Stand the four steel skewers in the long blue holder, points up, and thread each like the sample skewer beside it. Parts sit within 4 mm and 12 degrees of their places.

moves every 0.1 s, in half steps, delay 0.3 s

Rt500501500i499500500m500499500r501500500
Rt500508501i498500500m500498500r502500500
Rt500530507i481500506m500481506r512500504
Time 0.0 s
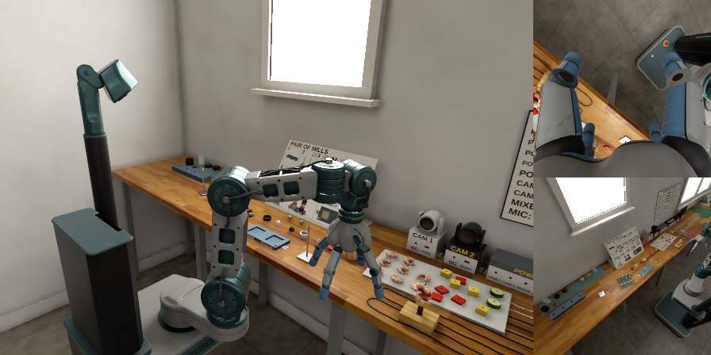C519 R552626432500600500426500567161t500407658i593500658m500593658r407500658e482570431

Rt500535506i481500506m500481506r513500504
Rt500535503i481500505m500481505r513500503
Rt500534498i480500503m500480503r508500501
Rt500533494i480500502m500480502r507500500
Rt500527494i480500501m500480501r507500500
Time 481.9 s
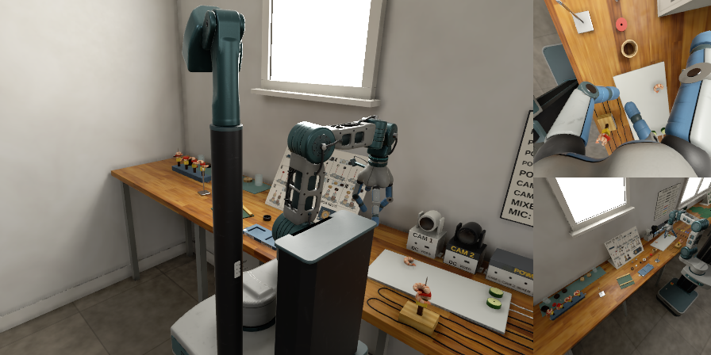C519 R592615510501600508598500482020t500481657i624500638m500519657r376500638e532549464

B494500500
hold
hold
hold
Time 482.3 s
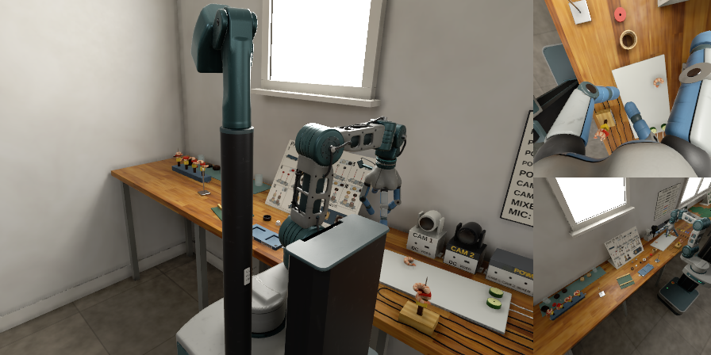C519 R595615506501600508598500482020t500481657i624500638m500519657r376500638e535549460

hold
hold
R511514504
R524530510
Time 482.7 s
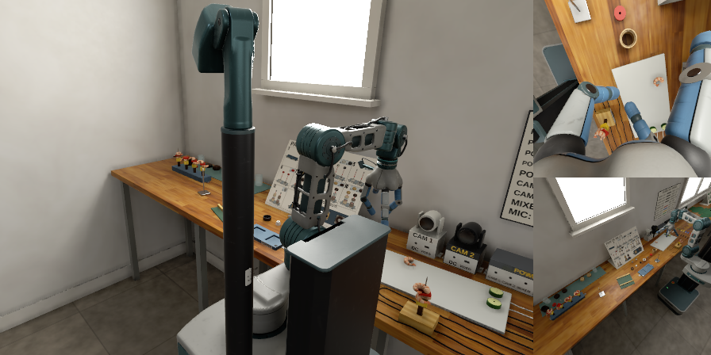C519 R596615505501600508598500482020t500481657i624500638m500519657r376500638e535549460

R541550517501498503500
R552562522
R562572524504498501500
R564576524
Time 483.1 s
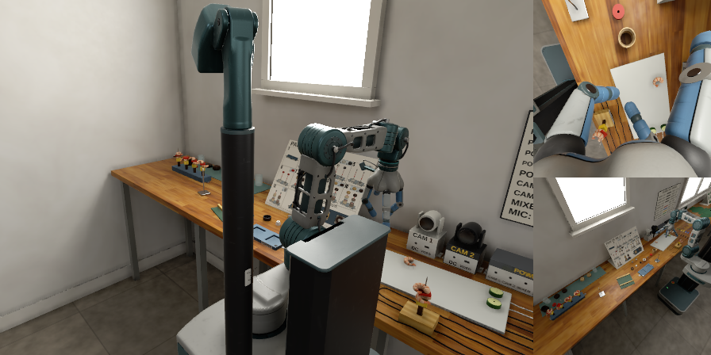C519 R599619507501600508598501482020t500481657i624500638m500519657r376500638e540550463

R564578524504498501500
R563576526504498501500
R563574526
R560572523504498499500
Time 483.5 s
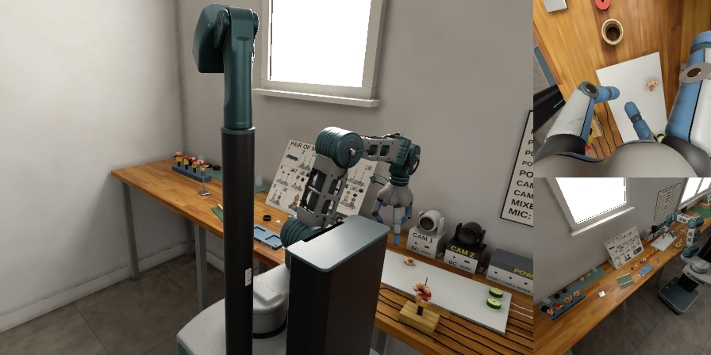C519 R611634512499600510599503483020t500481657i624500638m500519657r376500638e555555469

R554564521
R547556519504500499500
R535544515
R527534513502498501500
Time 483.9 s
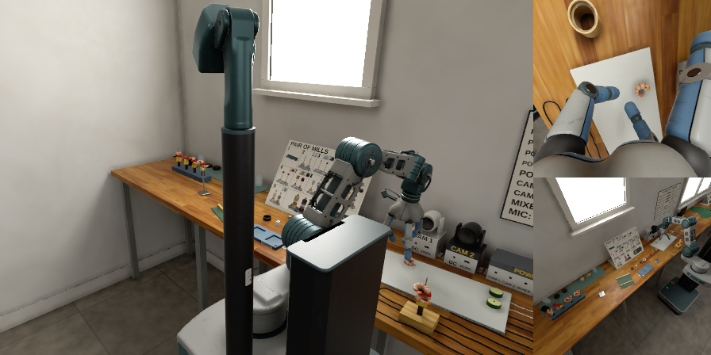C519 R625651517497599512599505485020t500481657i624500638m500519657r376500638e569564475

R520522508
R513516504
R506508502
hold
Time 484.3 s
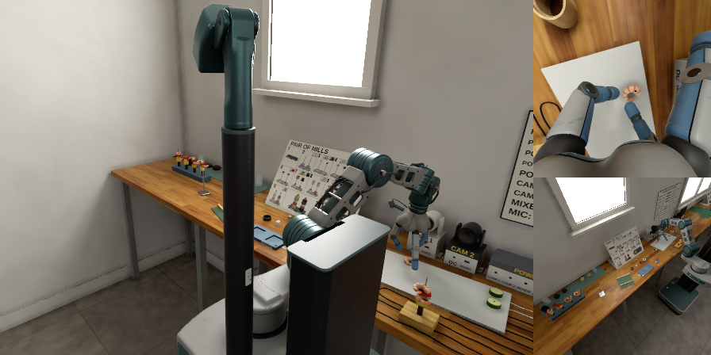C519 R631658520496599513599506486020t500481657i624500638m500519657r376500638e576571477

R502498501
hold
hold
hold
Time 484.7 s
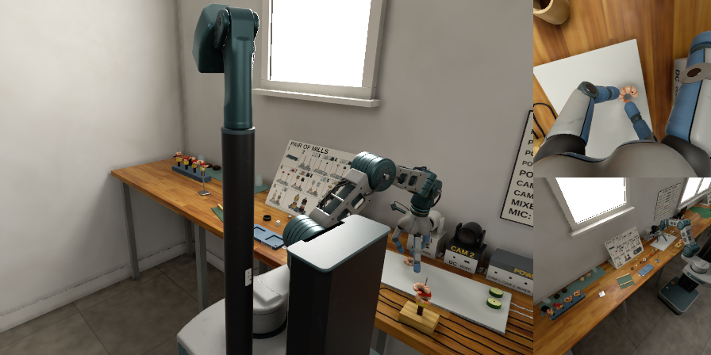C519 R632659520496599513599506486020t500481657i624500638m500519657r376500638e576572477

hold
hold
R501500498
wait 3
R500516500500502500500
R502534501500506500500
R500542500500506500500
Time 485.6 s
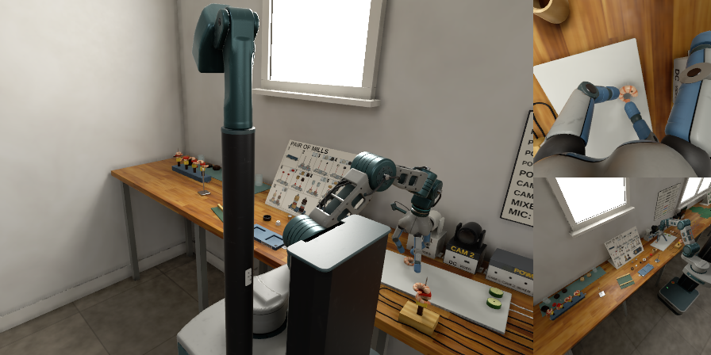C519 R632659520496599513599506486020t500481657i624500638m500519657r376500638e577572477

R500538500501506498500
R500526500501504498500
R499518502500504500500
R499510502
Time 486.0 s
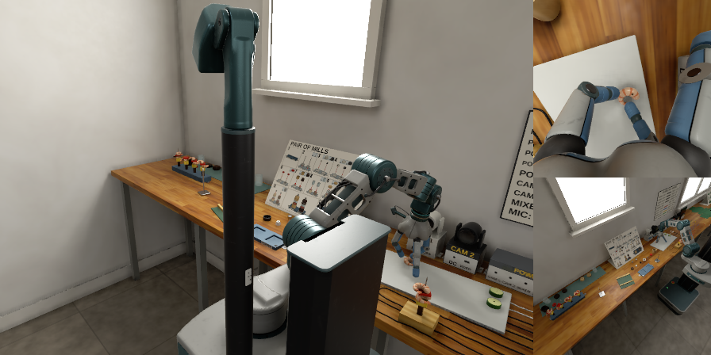C519 R633666520497599513598506483020t500481657i624500638m500519657r376500638e578574478

hold
hold
hold
hold
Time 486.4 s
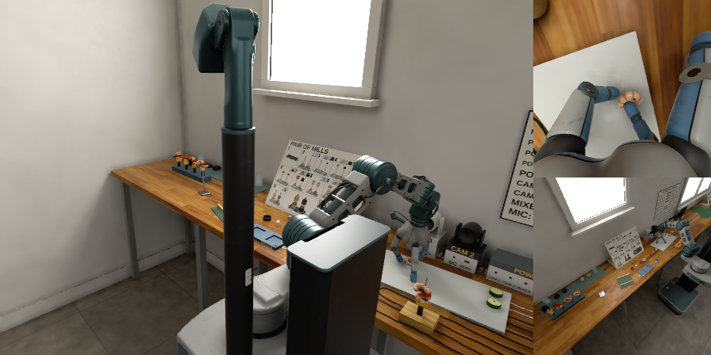C519 R633669520497599513598505480020t500481657i624500638m500519657r376500638e578575479

Rt500505500m500496500
hold
Rt500505500m500496500
Rt500501500m500499500
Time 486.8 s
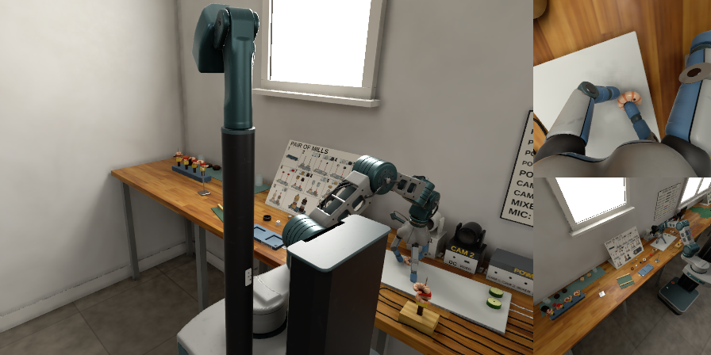C519 R633669520497599513598505480018t500482657i624500638m500519657r376500638e578575479

Rt500503498i498500502m500495497r502500502
Rt500504497i494500505m500493496r507500506
Ri493500506
Rt500504498i493500505m500493497r507500505
